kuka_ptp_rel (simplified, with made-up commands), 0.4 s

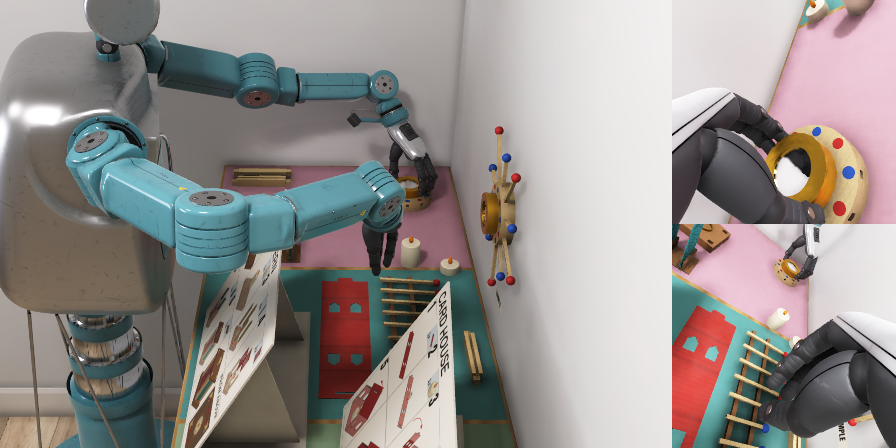R joints 118 65 -115 103 118 -50 -37, 490 -269 191, 0 0 -100, 45 89 0, 12, tips 15 33 125, 21 60 125, 4 60 125. L joints 72 16 -30 26 67 -67 -65, 671 245 41, 1 0 -100, -59 81 -1, 62, tips 16 -9 124, 21 -87 126, 4 -85 125. Torso joints 287. Base. Camera 191 -1539 1067, 15 84 -52, 99 -17 1

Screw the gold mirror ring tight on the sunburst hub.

R: PTP_REL {A1 0.15, A2 0.30, A3 -0.03, A4 0.36, A5 -0.15, A6 0.00, A7 0.12}
L: PTP_REL {A1 -1.70, A2 1.99, A3 -0.14, A4 7.14, A5 -0.57, A6 -2.20, A7 4.68}
L: GRIP(46.5)
